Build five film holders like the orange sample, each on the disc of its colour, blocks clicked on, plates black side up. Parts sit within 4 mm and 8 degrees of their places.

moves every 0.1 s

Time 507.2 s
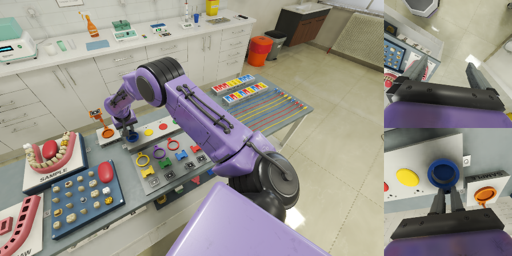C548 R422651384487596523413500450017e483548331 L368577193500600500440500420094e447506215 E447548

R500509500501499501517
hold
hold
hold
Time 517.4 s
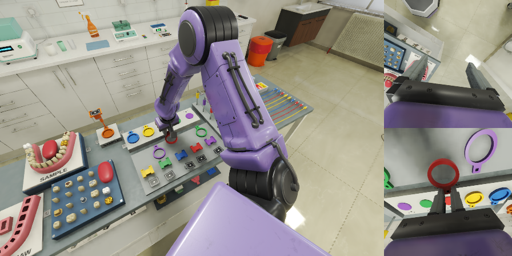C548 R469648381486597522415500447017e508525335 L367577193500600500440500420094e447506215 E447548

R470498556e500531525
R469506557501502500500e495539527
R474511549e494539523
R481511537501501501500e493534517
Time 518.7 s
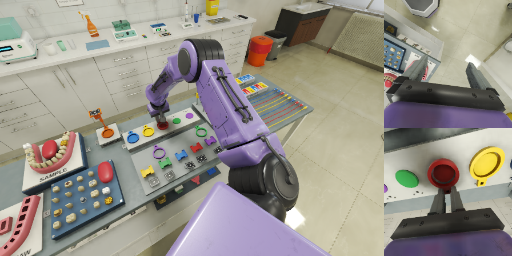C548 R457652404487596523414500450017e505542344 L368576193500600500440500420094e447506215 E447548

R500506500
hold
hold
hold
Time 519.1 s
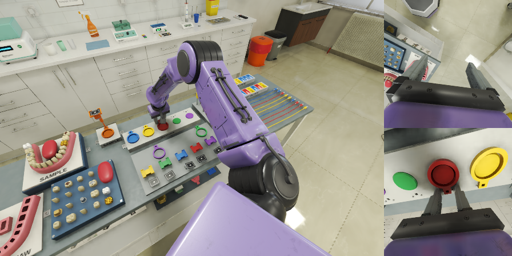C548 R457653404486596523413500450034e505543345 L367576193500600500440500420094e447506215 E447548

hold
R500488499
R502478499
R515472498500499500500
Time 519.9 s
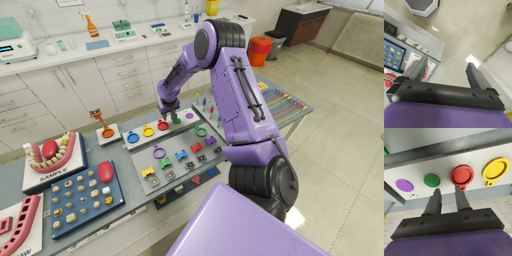C548 R470645402486596523414500449034e515533343 L368577193500600500440500420094e447506215 E447548

R577510490
R577511489
R575511489500499500500
R565510489
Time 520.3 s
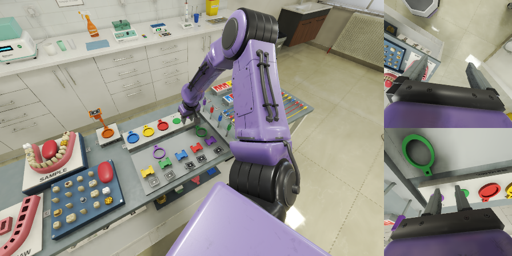C548 R497649399486596523414500448034e530529343 L368576193500600500440500420094e447506215 E447548

R551508492
R532505495
hold
hold
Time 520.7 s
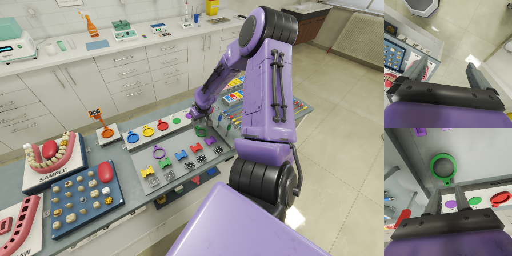C548 R507650397486596523415500448034e538528343 L367576193500600500440500420094e447506215 E447548

hold
hold
hold
R500507500
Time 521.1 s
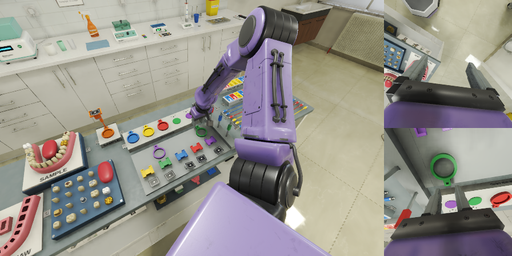C548 R507650397486596522415500448034e538528343 L368576193500600500440500420094e447506215 E447548

R500515500
R500521499
R499522499
R500516499
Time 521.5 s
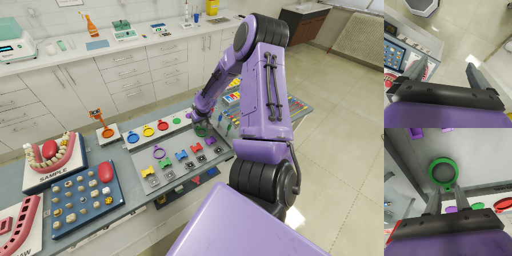C548 R507656397486597522415500448034e537531345 L368576193500600500440500420094e447506215 E447548

R500509500500500500500
hold
R500500500500500499479
hold
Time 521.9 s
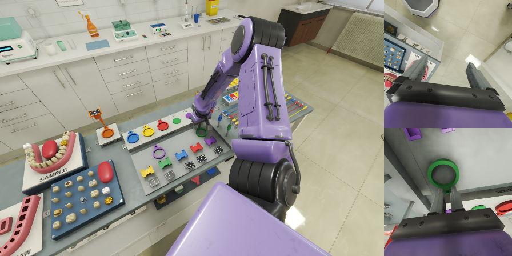C548 R507658397486597522415500448017e536533346 L367576193500600500440500420094e447506215 E447548

hold
hold
R500500500500500500496
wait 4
R500489499
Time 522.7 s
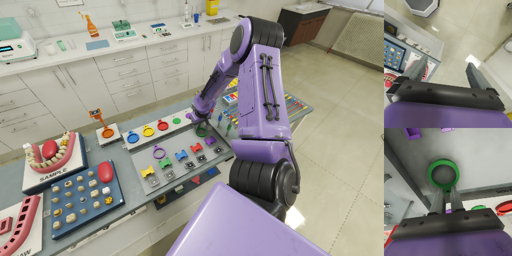C548 R507658397487597522415501448017e535533346 L368576193500600500440500420094e447506215 E447548

R498479500
R488468506e508484490
R475465513e501489493
R458473522500501500500e487500501
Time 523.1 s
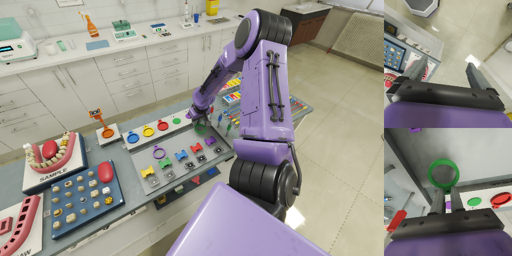C548 R504650398487597522415500448017e537529344 L367577193500600500440500420094e447506215 E447548

R444485530e471512508
R435498534
R433506535500501501500
R441510529500501501500
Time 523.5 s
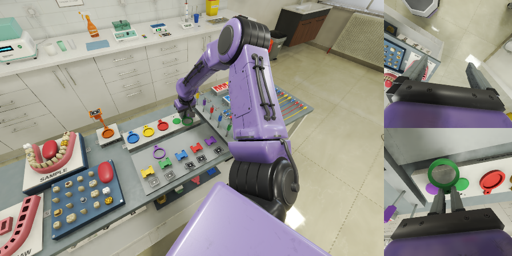C548 R486647408488597522414501449017e527535347 L368577193500600500440500420094e447506215 E447548

R454512522
R472510513
hold
hold
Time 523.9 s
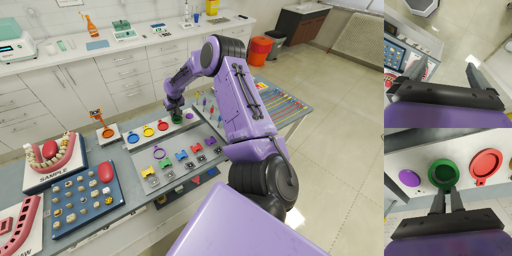C548 R474651413487597522414500450017e519543349 L368577193500600500440500420094e447506215 E447548

hold
hold
R500503500
R500506500501499501500
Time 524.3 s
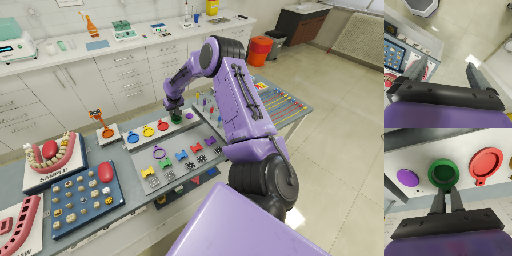C548 R474651414487597522414500449017e518543350 L367577193500600500440500420094e447506215 E447548

R500509500
R500509500501500501517
hold
hold
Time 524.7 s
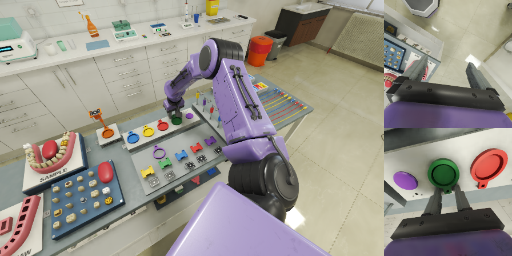C548 R474653414486596523414500449034e518544350 L367577193500600500440500420094e447506215 E447548

R500501500500500500500
R500500500
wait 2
R500488500
R499478498
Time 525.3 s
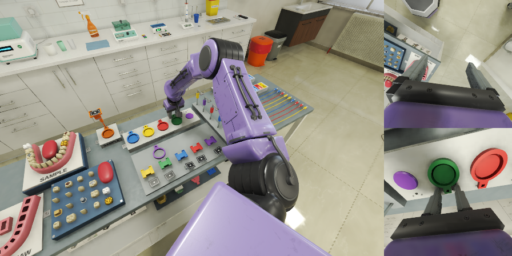C548 R474652414486596523414500449034e518544350 L368577193500600500440500420094e447506215 E447548

R496471488
R492475476
R486485460
R482496449
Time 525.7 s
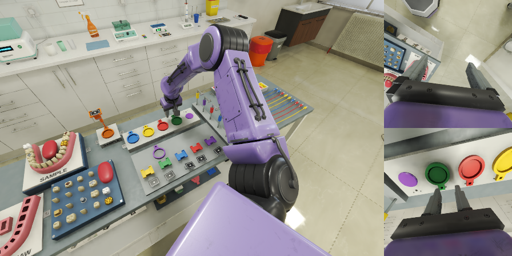C548 R471645406486596523414500449034e518536346 L367577193500600500440500420094e447506215 E447548

R478504441499500499500
R478508438
R477509437
R478509438
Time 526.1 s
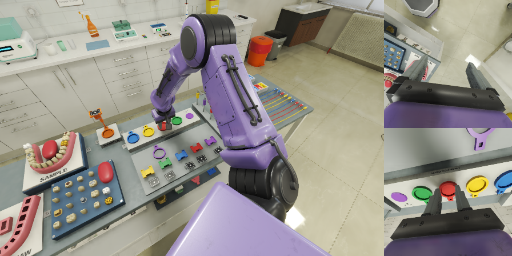C548 R464647387487596523414500449034e508529337 L368577193500600500440500420094e447506215 E447548

R479509438
R480509441
R483507450
R487506461
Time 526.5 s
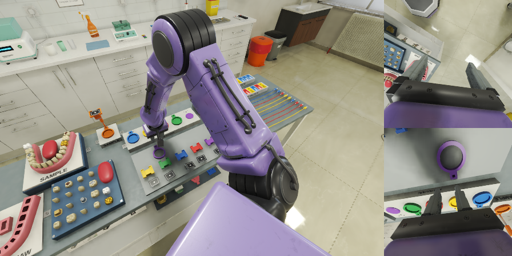C548 R458650369487596523414500449034e497525327 L368577193500600500440500420094e447506215 E447548

R492503476
R496502488
hold
hold
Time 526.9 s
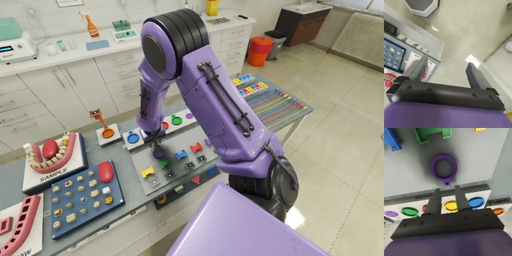C548 R457651365487596523414500449034e493525323 L368577193500600500440500420094e447506215 E447548

hold
hold
R500507500
R500515500
R500521500
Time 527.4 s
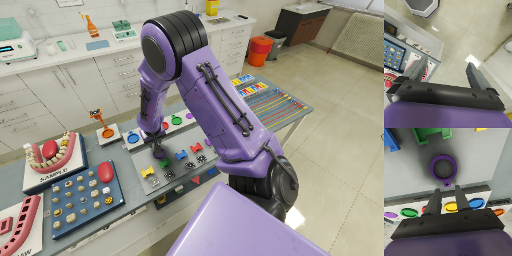C548 R456652365487597523414500449034e493526324 L368577193500600500440500420094e447506215 E447548

R500522500
R500516500
R500509500
hold
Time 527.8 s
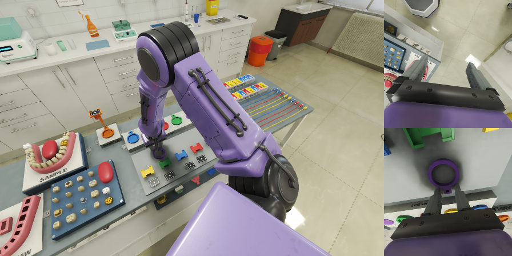C548 R457658365487597522414500449034e490530325 L368577193500600500440500420094e447506215 E447548

R500500500500500500479
hold
hold
R500500500
R500500500500500500496
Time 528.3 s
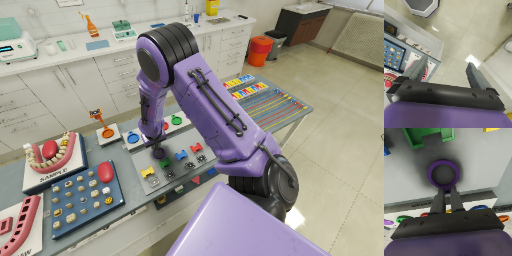C548 R456658365487597522414500449017e490530325 L368577193500600500440500420094e447506215 E447548

hold
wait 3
R500489500
R501479502
R507469511
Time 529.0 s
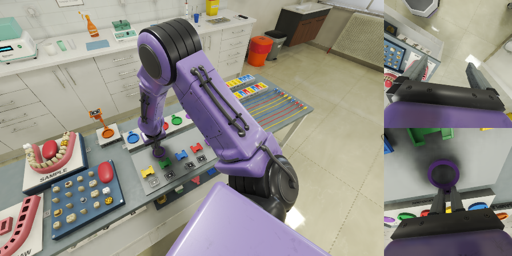C548 R457655365487597522414500449017e491528324 L368577193500600500440500420094e447506215 E447548

R515467523e534481511
R524474539e541490523
R531485551e544500532
R535494559
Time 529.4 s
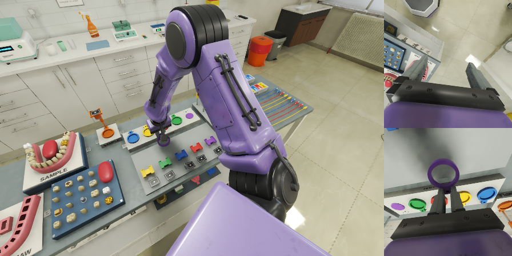C548 R463647377487597522414500449017e502524330 L367577193500600500440500420094e447506215 E447548

R537498563
R538500563
R539500563
R539500563
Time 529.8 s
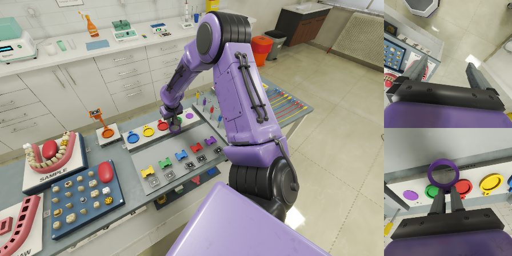C548 R475646397487597522414500449017e516529341 L368577193500600500440500420094e447506215 E447548

R538500563
R538504562
R536507559
R530510550
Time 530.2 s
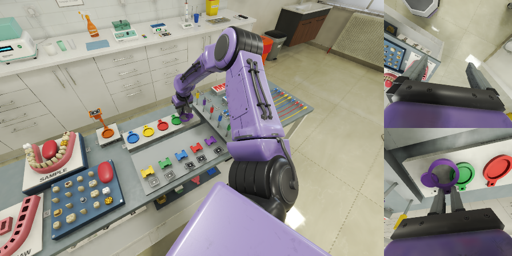C548 R486648416487597522414500449017e527539349 L367577193500600500440500420094e447506215 E447548

R523511538
R514509523
R507505512
hold
